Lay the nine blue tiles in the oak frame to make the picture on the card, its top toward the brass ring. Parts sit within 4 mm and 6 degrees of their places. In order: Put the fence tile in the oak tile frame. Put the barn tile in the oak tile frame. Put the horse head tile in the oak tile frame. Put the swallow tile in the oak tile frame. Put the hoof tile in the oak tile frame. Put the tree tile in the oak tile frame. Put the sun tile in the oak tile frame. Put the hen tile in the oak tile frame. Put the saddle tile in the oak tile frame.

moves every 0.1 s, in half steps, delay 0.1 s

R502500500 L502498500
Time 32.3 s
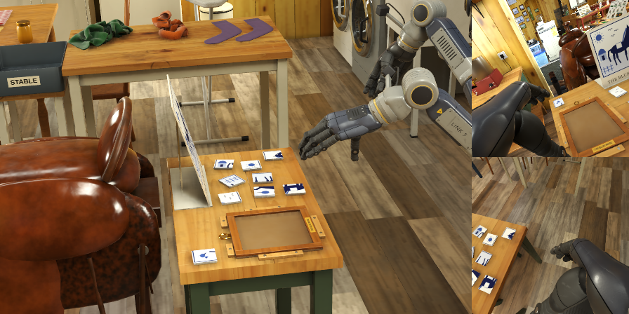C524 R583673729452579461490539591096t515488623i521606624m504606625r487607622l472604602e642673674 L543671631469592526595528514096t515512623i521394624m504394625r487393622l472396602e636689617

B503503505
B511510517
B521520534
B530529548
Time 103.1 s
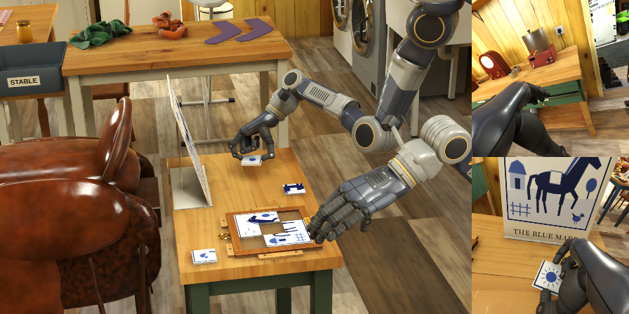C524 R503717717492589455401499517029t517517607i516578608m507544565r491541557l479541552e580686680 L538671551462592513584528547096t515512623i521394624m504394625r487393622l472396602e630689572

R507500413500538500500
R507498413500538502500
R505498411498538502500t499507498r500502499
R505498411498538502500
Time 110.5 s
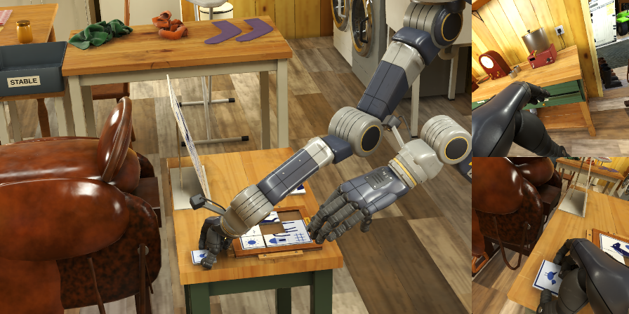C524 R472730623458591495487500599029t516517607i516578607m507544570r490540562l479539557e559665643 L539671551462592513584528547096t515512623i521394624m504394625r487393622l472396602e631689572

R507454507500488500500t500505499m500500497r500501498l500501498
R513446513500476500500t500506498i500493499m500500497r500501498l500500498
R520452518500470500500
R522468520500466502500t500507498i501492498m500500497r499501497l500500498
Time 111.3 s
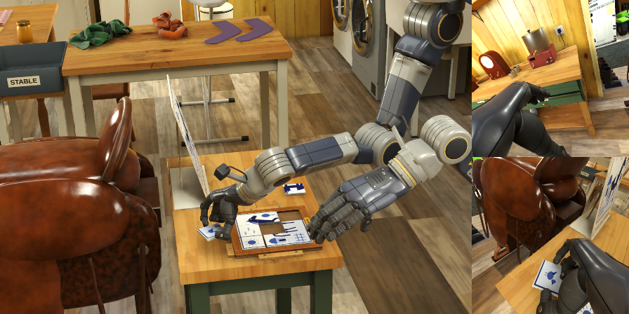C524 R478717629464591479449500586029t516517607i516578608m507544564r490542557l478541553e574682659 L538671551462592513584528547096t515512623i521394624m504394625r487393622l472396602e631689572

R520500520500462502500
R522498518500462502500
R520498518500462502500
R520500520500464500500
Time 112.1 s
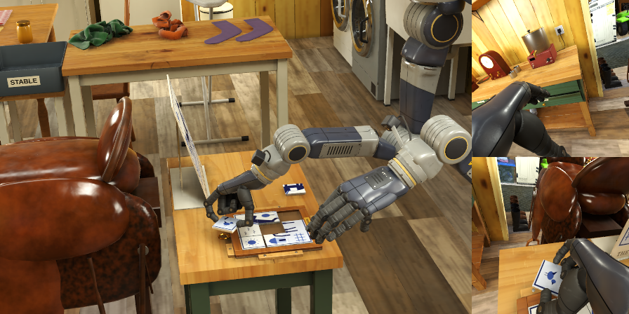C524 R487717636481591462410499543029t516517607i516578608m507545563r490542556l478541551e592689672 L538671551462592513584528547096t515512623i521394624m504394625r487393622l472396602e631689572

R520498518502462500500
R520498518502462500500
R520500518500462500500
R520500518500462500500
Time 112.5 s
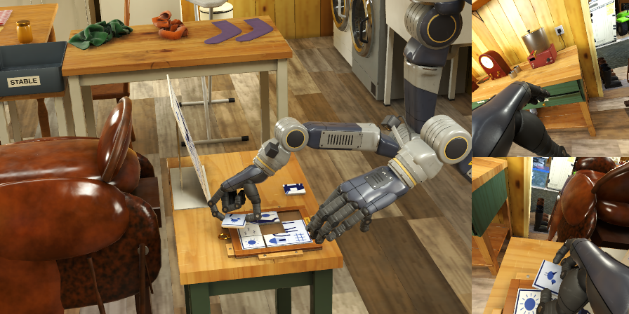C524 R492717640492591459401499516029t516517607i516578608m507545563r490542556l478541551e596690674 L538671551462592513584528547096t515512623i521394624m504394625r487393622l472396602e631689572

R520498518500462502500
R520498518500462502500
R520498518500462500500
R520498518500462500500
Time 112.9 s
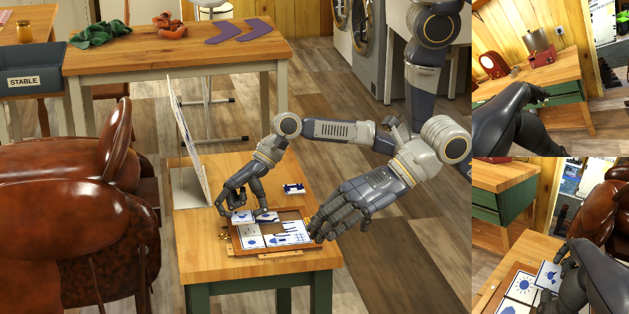C524 R496717644503591458401498487029t516517607i516578608m507545563r490542556l478541551e596690675 L538671551462592513584528547096t515512623i521394624m504394625r487393622l472396602e631689572

R520500516500462500500
R518500516500462500500
R520498516500462500500
R520498516500462500500
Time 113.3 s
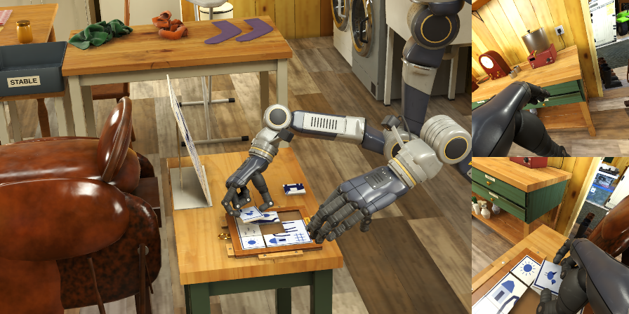C524 R501717647515591461409497459029t516517607i516578608m507545563r490542556l478541551e591689676 L538671551462592513584528547096t515512623i521394624m504394625r487393622l472396602e631689572

R520498516500462500500
R520498516500462500500
R520498516500462500500
R520498514498462500500
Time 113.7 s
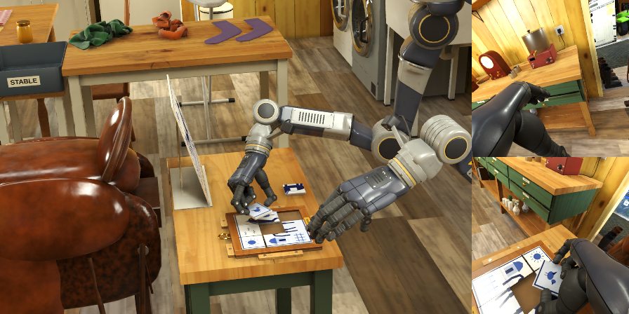C524 R505717651526591467425497434029t516517607i516578608m507545563r490542556l478541551e585688678 L538671551462592513584528547096t515512623i521394624m504394625r487393622l472396602e631689572

R520498514498462500500
R522500516500462500500
R522500516500462500500
R522498514500462500500
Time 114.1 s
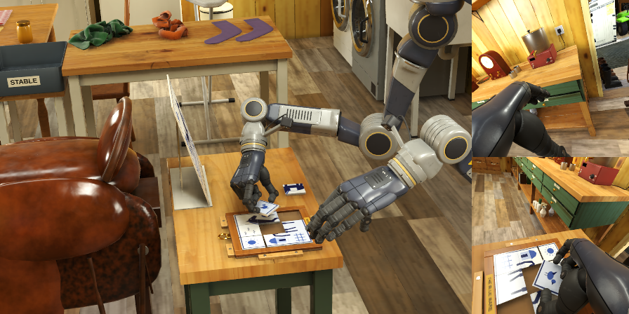C524 R510717655534590475447496415029t516517607i516578608m507545563r490542556l478541551e578685681 L538671551462592513584528547096t515512623i521394624m504394625r487393622l472396602e631689572

R520498514500464500500
R522498514500464500500
R522498514500462500500
R522498514500462500500
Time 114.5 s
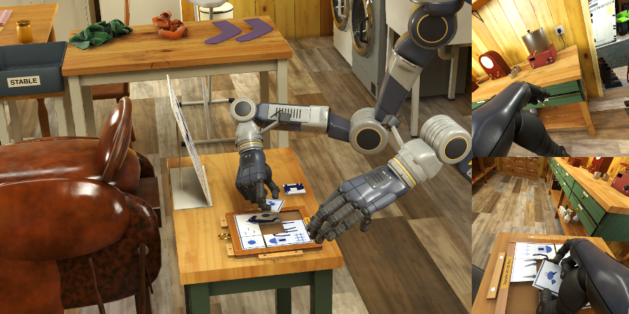C524 R514717658540591485474496404029t516517607i516578608m507545563r490542556l478541551e573683683 L538671551462592513584528547096t515512623i521394624m504394625r487393622l472396602e631689572

R522502514500462500500
R522510514500462500500
R519518512500466500500
R515518508500476500500
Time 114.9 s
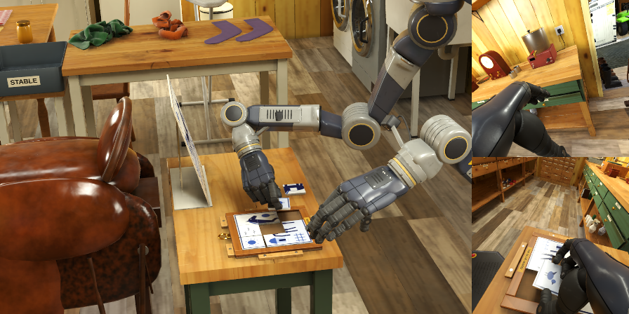C524 R519719662542591497503496400029t516517607i516578608m507545563r490542556l478541551e568680685 L538671551462592513584528547096t515512623i521394624m504394625r487393622l472396602e631689572

R511512505500486500500
R506504501500494500500
Rt498506499m500500499r500501500
R502498500
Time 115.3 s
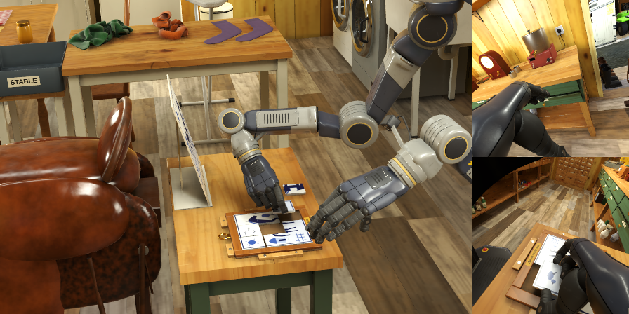C524 R520722663543590501512495401029t516517607i516578608m507545563r490542556l478541551e567679686 L538671551462592513584528547096t515512623i521394624m504394625r487393622l472396602e631689572

hold
hold
hold
R504498498
Rt501507498
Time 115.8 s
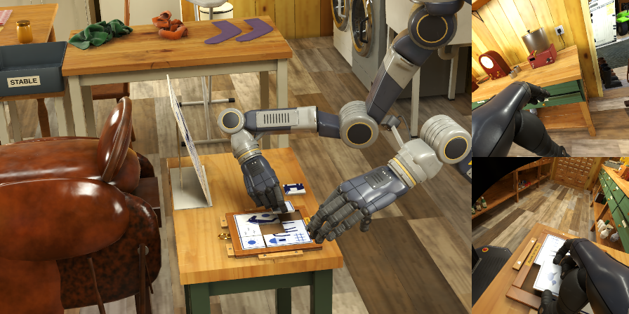C524 R520722663543590501512495401030t514517608i516577608m507545562r490543556l478541551e567679686 L538671551462592513584528547096t515512623i521394624m504394625r487393622l472396602e631689572

hold
hold
R518506502500502500500
R531514505500504500500
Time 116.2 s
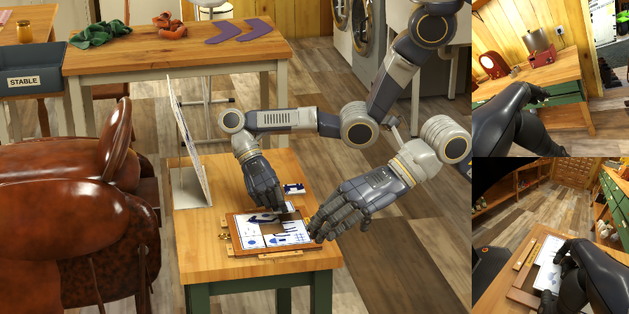C524 R520722663543590501512495401029t515517607i516578608m507545562r490543556l478541551e567679685 L538671551462592513584528547096t515512623i521394624m504394625r487393622l472396602e631689572

R526516503500504500500
R512514503
R504514502
R502516500
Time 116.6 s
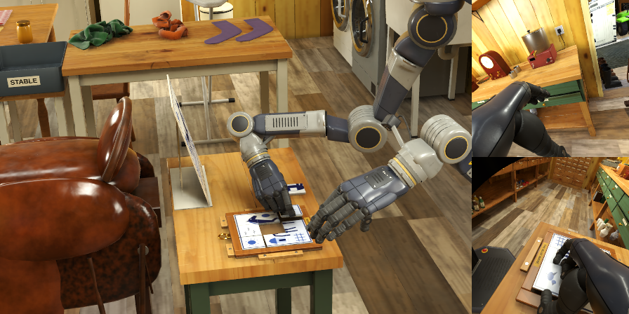C524 R525725664543590500510495401029t515517607i516578608m507545562r490543556l478541551e572682685 L539671551462592513584528547096t515512623i521394624m504394625r487393622l472396602e631689572

R504510502
R507502505
R507500505
Rt501505499i501494498
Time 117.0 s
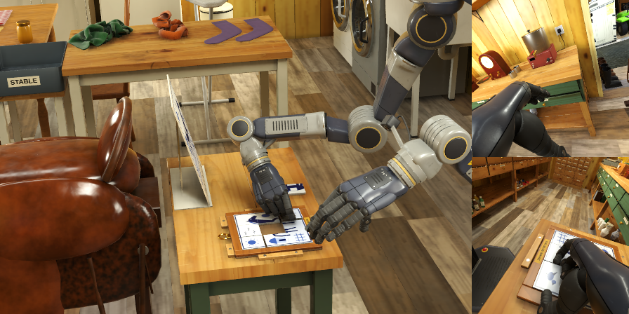C524 R525727664543590500510495401029t515517607i516578608m507545562r490543556l478541551e572682685 L538671551462592513584528547096t515512623i521394624m504394625r487393622l472396602e631689572

Rt500502500i500497500
Rt500499500i500501500
Rt500497501i500502502
Rt500497502i500503503
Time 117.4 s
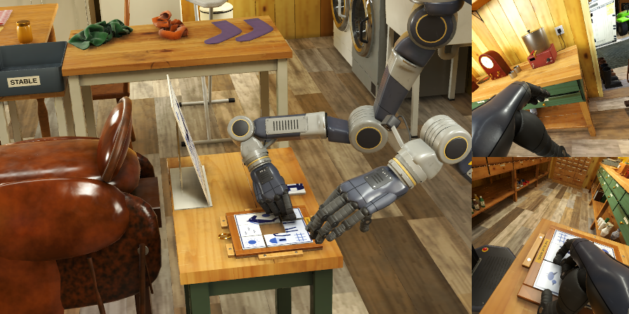C524 R526727664543590500510496401029t515517607i516578608m507545562r490543556l478541551e573682685 L538671551462592513584528547096t515512623i521394624m504394625r487393622l472396602e631689572

Ri500501502
Rt499498501
Rt499497501
hold
Rt499496502
hold
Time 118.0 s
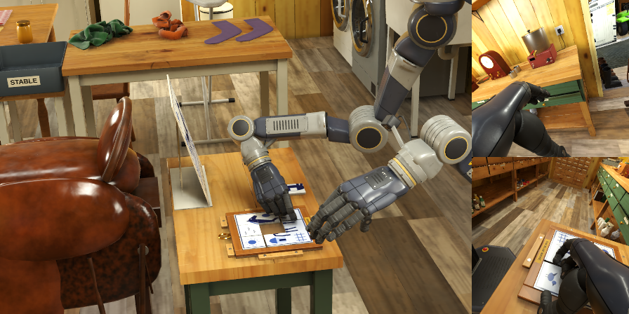C524 R526727664543590500510496401032t515515608i516580610m507545562r490543556l478541551e573682685 L538671551462592513584528547096t515512623i521394624m504394625r487393622l472396602e631689572

R502498500
R502486502t499496501
R503472506t498492505i499503504m500500501r500499501l500500501e500498518
R499462530500500500500t500497503m500499505r500498503l500500503e498488555
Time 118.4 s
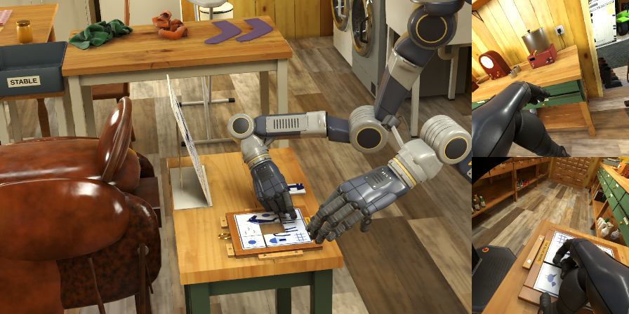C524 R526725665543590500510496401035t514512610i516580610m507545562r490543556l478541551e573682685 L538671551462592513584528547096t515512623i521394624m504394625r487393622l472396602e631689572

R498460559502500500500t501499503m500499506r500497505l500499503e495476581
R498468579504502500500t502502500m500500506r500498506l501498505e493468585
R497480589t501502500m500500506r500500504l500499503e492464577
R496494595502502498500m500500505r500500504l500500503e491464561
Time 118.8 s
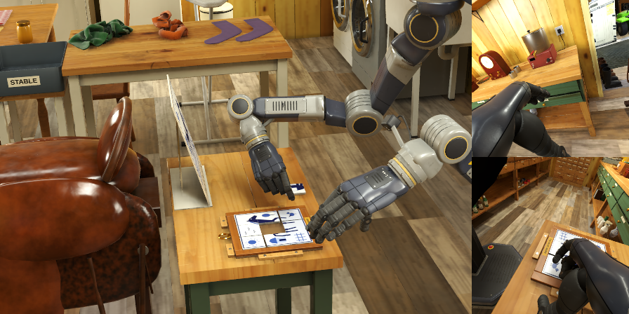C524 R525718678543590502509498400038t515510613i515583614m507544569r490540562l478540555e572678700 L538671551462592513584528547096t515512623i521394624m504394625r487393622l472396602e630689572

R496504595504500498500m500499504r500500502l500500502e487464550
R496506579504500500500r500500502e488466541
R498504555r500500502l501500501e491474529
R501502530l501500501e494484515
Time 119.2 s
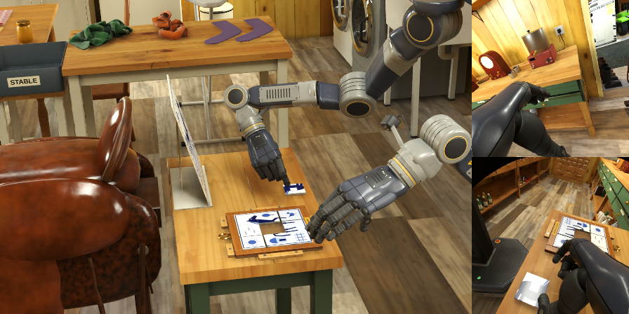C524 R524719697544590503508499400037t515511613i515583614m507543574r490540565l478540558e570670712 L538671551462592513584528547096t515512623i521394624m504394625r487393622l472396602e630689572

hold
R502498500502500500500
Rl500499501
hold
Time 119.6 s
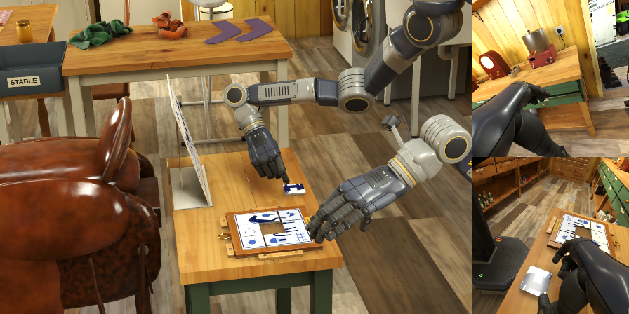C524 R523719700544590504508500400037t515511613i515583614m507543574r490540566l479540559e570668714 L538671551462592513584528547096t515512623i521394624m504394625r487393622l472396602e631689572

R514512500
R530532503
R534540500
R524532499
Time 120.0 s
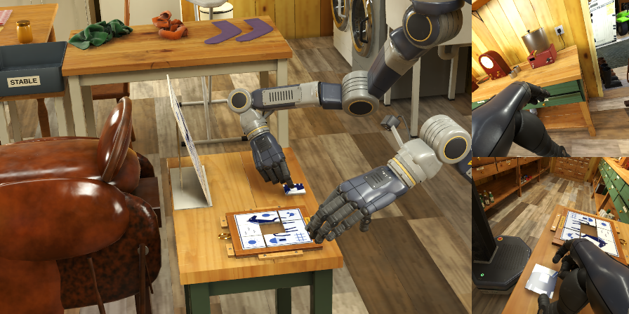C524 R527724700544590504508500400037t515511613i515583614m507543574r490540566l479539560e572670714 L538671551462592513584528547096t515512623i521394624m504394625r487393622l472396602e631689572

R514522500
R506514499t500500499i500499499
R504508498t501505494i501495493
R504506500t501505494
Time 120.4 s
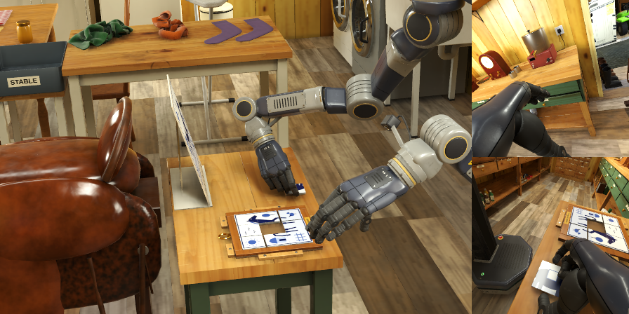C524 R530729701544590504508500400036t515511613i515582614m507543574r490540566l479539560e575672713 L538671551462592513584528547096t515512623i521394624m504394625r487393622l472396602e631689572

R506506499t501504495i501496495
R506504499t501504498i501496499
Rt500501500i500499500
Rt500503500i500497500m500500499r500500498l500500499
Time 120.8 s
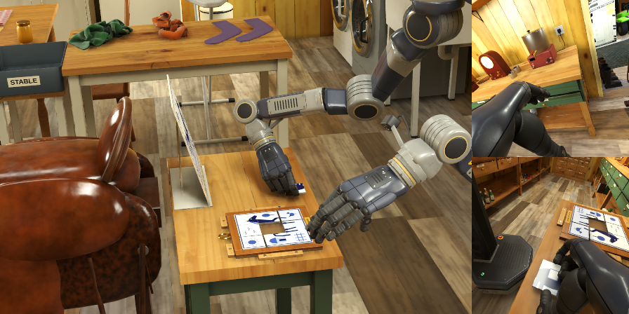C524 R530730701544590504508500400029t516516607i516578607m507543574r490540566l479539560e575673713 L538671551462592513584528547096t515512623i521394624m504394625r487393622l472396602e631689572

Rm500500497r500500497l501500498
Rt500505499i500495499l501500497
Ri501495499m500500497r500500497
R502492500m500500497r500500497l500500498
R502476500
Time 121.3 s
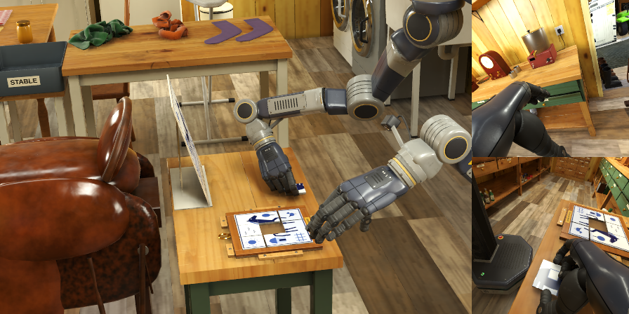C524 R530730701544590504509500400029t516516607i516578607m507543570r490540563l479539557e575673713 L538671551462592513584528547096t515512623i521394624m504394625r487393622l472396602e631689572

R499454488500512500500
R491436473500528500500t500506499i500493499m500500498r500501498l500501498e522502516
R488444461500534500500e527498523
R488470459500536500500t500507498i501492498m500500497r500501497l501501498e525506507
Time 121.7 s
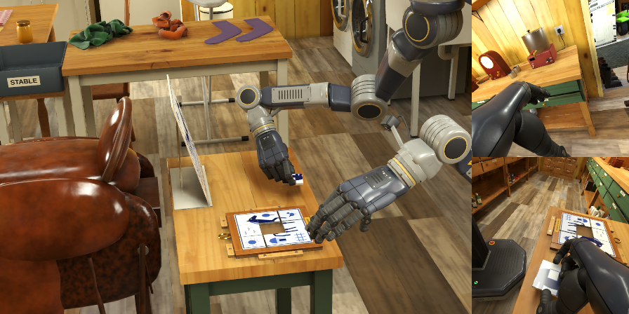C524 R528719697544590498495500400029t516517607i516578608m507543568r490541560l479539555e578673714 L538671551462592513584528547096t515512623i521394624m504394625r487393622l472396602e630689572

R488488459500538500500m500500497l501501498
R488496459498538500500
R488498459498538500500m500501498r499501498l500501498
R488498461500538500500
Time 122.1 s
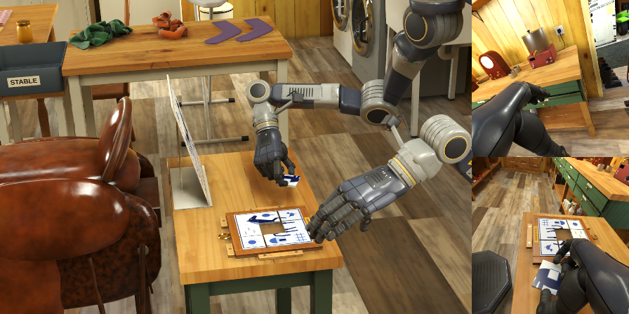C524 R525717687542590485467500406028t516517607i516578608m507543565r491541558l479541552e584677713 L538671551462592513584528547096t515512623i521394624m504394625r487393622l472396602e630689572

R488498461500538500500
R488500459500538500500m500501499r500501499l499501499
R488500459500538502500
R488498459500538502500
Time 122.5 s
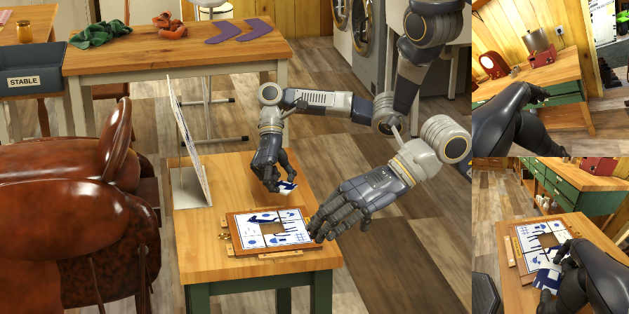C524 R521717678536590474441500419029t516517607i516578608m507545563r490542556l478542551e590682706 L538671551462592513584528547096t515512623i521394624m504394625r487393622l472396602e630689572

R488498459500536500500
R490498459500536500500
R490498459500538500500
R490498459500538502500
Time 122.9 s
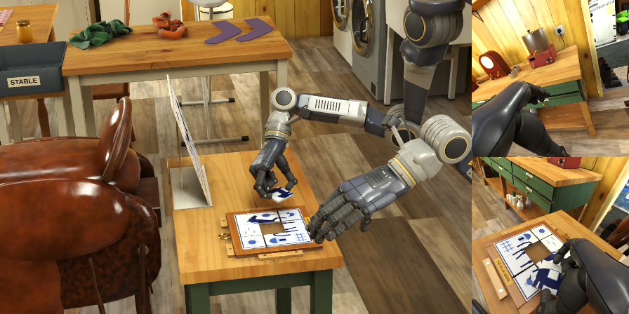C524 R518717668527590465420501440029t516517607i516578608m507545563r490543556l478542551e597687696 L538671551462592513584528547096t515512623i521394624m504394625r487393622l472396602e630689572

R488498459500538502500
R488500459500538500500
R490506459500536500500
R490514459500536500500
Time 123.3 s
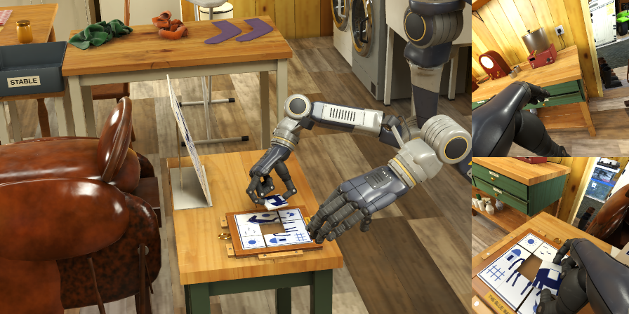C524 R514717659516590459406501466029t516517607i516578608m507545563r490543556l478542551e603690685 L538671551462592513584528547096t515512623i521394624m504394625r487393622l472396602e630689572

R490518465500532502500
R495516474500522502500
R499510486500512500500
hold
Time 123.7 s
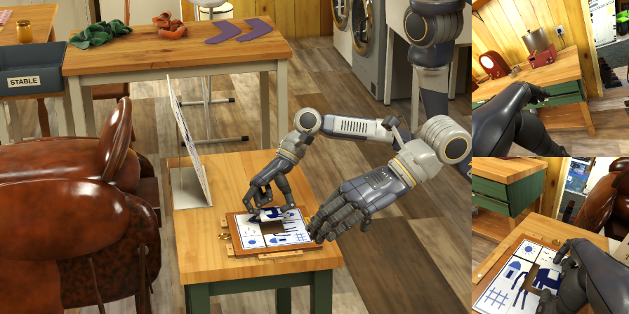C524 R512721652507590456401500486029t516517607i516578608m507545563r490543556l478542551e609690675 L538671551462592513584528547096t515512623i521394624m504394625r487393622l472396602e630689572

hold
hold
hold
R506506485
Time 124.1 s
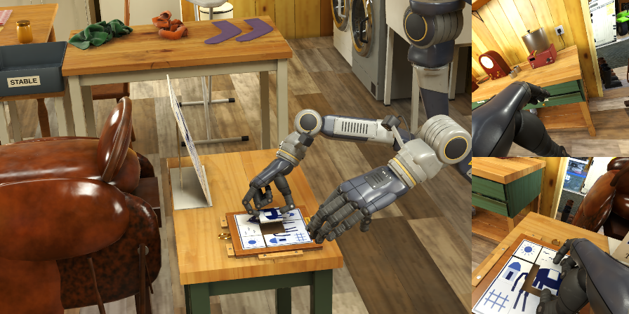C524 R512721652506590456401500486029t516517607i516578608m507545563r490543556l478542551e610690674 L538671551462592513584528547096t515512623i521394624m504394625r487393622l472396602e630689572

R507514473
R506516479
R503516492
R502516498
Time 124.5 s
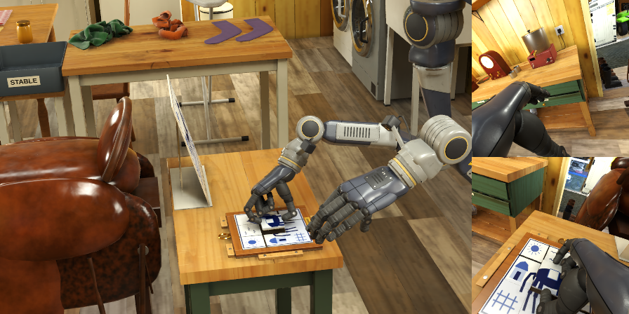C524 R512724648507590456401500486029t516517607i516578608m507545563r490543556l478542551e611690673 L538671551462592513584528547096t515512623i521394624m504394625r487393622l472396602e630689572

R502514500
R502510502
hold
R502500500
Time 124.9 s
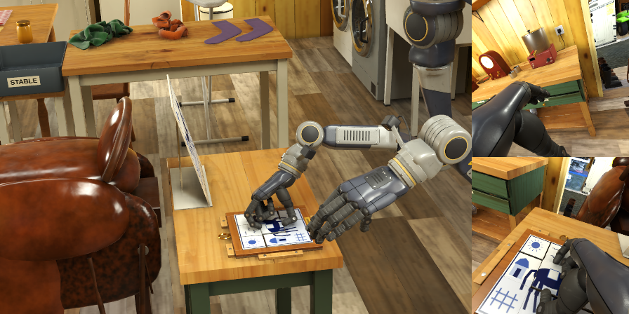C524 R512727648506590456401500486029t516517607i516578608m507545563r490543556l478542551e612690672 L538671551462592513584528547096t515512623i521394624m504394625r487393622l472396602e630689572

Rt499505499i501493498
Rt499502500i500498500
Rt500499500i500501501
Rt500498501i499502504
hold
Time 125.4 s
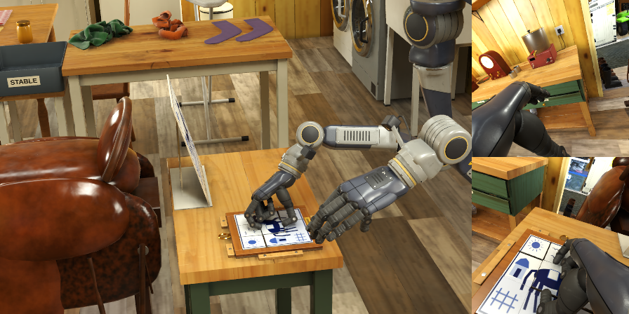C524 R512727648506590456401500486030t516517607i516578609m507545563r490543556l478542551e612690672 L538671551462592513584528547096t515512623i521394624m504394625r487393622l472396602e630689572

hold
Ri500503502
hold
Ri500504502
hold
Ri499505502
R502500500i499506502
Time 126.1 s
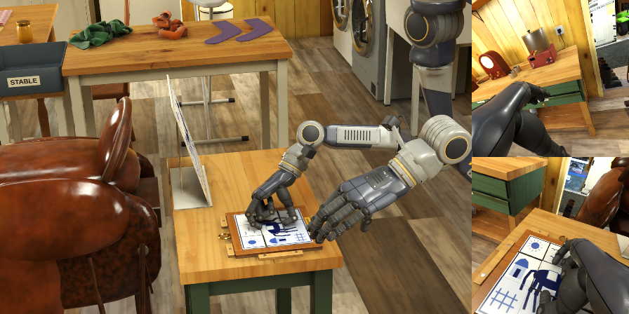C524 R512727648506590456401500486031t516515608i516578611m507545563r490543556l478542551e612690672 L539671551462592513584528547096t515512623i521394624m504394625r487393622l472396602e630689572

R502488500
R500470502t499496504i499511508m500500501r500500501l500500501
R500436514t500492512i500513513m500499505r500500503l501498503
R499406526498500500500t499482515i500515511m500500506r500499504l501498505
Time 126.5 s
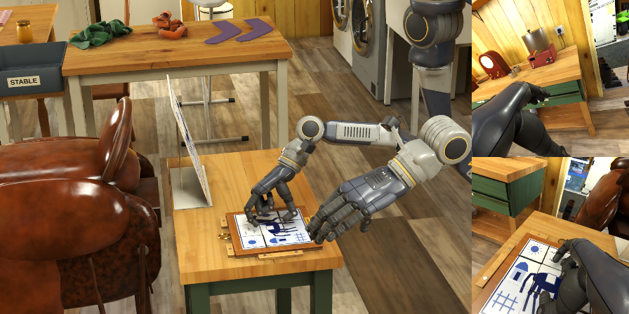C524 R512722648506590456401500486038t516513611i515587617m507545563r490543557l477542551e611690673 L538671551462592513584528547096t515512623i521394624m504394625r487393622l472396602e630689572

R498394536496500500500t500478510i501515503m500500506r500498507l501497504
R497398543496500498500t499482503m500500506l501499504
R494412557494498499500t500491500m500499505r500500503l501499504e454490573
R492430573492498499500t500496499r500500502l500501503e460484573
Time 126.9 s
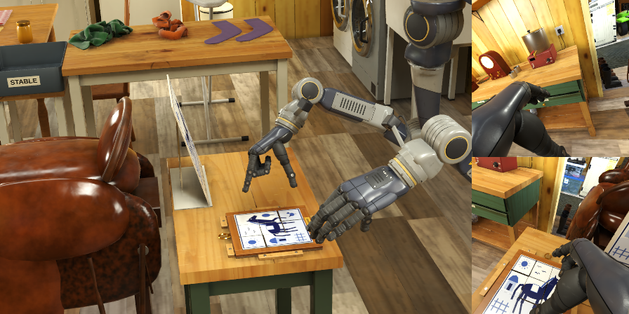C524 R511700657506589454401500487069t515490623i516603625m507544572r490541563l479539557e604690682 L539671551462592513584528547096t515512623i521394624m504394625r487393622l472396602e630689572

R490468592492500499500r500500502l500500502e474486555
R489500600490500499500e484488542
R492500589490500499500m500500501r500499501
R494488571494500499500
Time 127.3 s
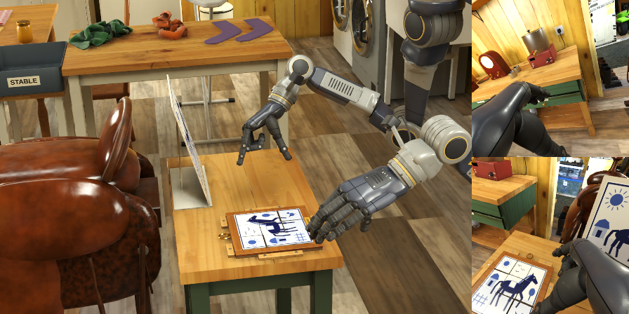C524 R508694677507585448401500486071t515487623i516604624m507544574r490541565l478539559e598687695 L538671551462592513584528547096t515512623i521394624m504394625r487393622l472396602e630689572

R496488539
R499496510
R502500500500500500500
hold
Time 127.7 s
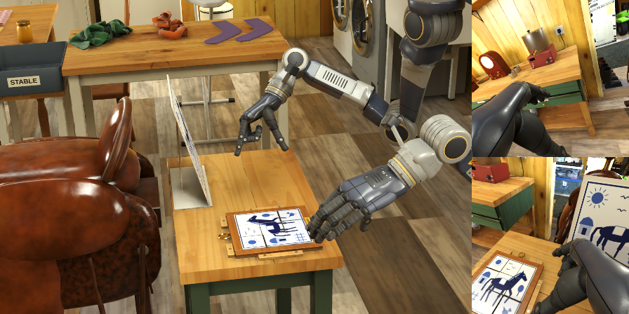C524 R507692684508584447401500486071t515487623i516604624m507544574r490540566l478539559e596685700 L538671551462592513584528547096t515512623i521394624m504394625r487393622l472396602e630689572

hold
hold
hold
hold
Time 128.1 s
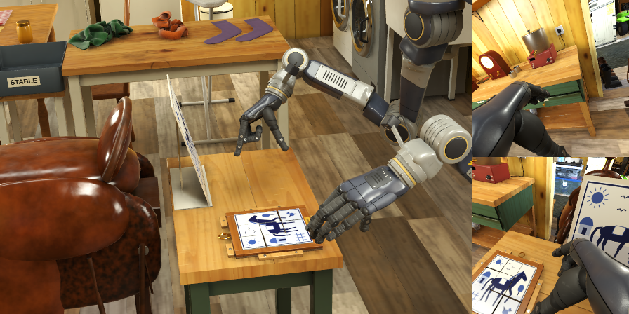C524 R507692684508584446401500486071t515487623i516604624m507544574r490540566l478539559e596685700 L538671551462592513584528547096t515512623i521394624m504394625r487393622l472396602e630689572

hold
hold
hold
hold
